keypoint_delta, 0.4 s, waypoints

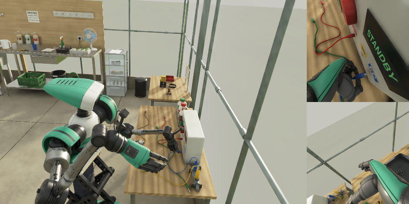R 23 528 624, 48 57 67, 73 17 -67, 96, tips 15 -12 123, 21 106 124, 4 106 125, -13 107 122, -28 104 102. L 241 1051 1234, 45 77 -46, -3 -50 -86, 2, tips 17 -35 106, 19 -58 107, 7 -46 62, -10 -44 55, -23 -43 50. Base. Camera 1111, 2 45 89, 100 -5 0

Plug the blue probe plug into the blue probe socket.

R500500500 L503500500501502505501498497t501487493i502515491m500500500r500500500l501500499 B500500500
